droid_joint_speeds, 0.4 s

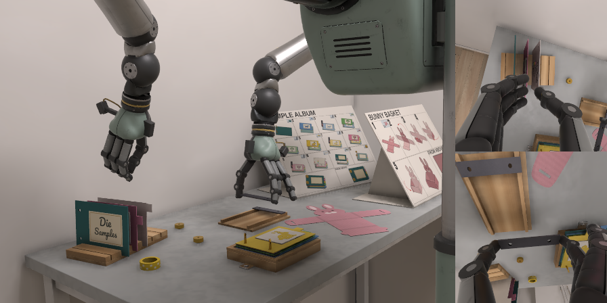R joints 91 42 -119 112 -52 -4 -20, 449 -151 91, -1 22 -98, -100 6 2, 99, tips 0 -61 145, 23 92 137, 0 55 149, -23 70 147. L joints 109 31 -126 109 -51 -13 -97, 587 145 194, 38 -6 -92, 12 -99 11, 10, tips 0 15 145, 23 -12 146, 0 -13 146, -23 -13 146. Torso joints 817. Base. Camera -289 830 376, 64 -76 -14, -77 -64 -4

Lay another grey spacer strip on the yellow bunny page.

[-0.05, -0.48, 0.10, 0.33, -0.11, -0.31, 0.76, 0.33, 0.000, 0.000, 0.000, 0.000, 0.000, 0.000, 0.000, 0.000, 0.000, 0.000, 0.000, 0.000, -0.04, -0.10, 0.01, -0.17, -0.08, 0.21, -0.01, 0.93, 0.000, 0.000, 0.000, 0.000, 0.000, 0.000, 0.000, 0.000, 0.000, 0.000, 0.000, 0.000, -0.002, 0.000, 0.000, 0.000]
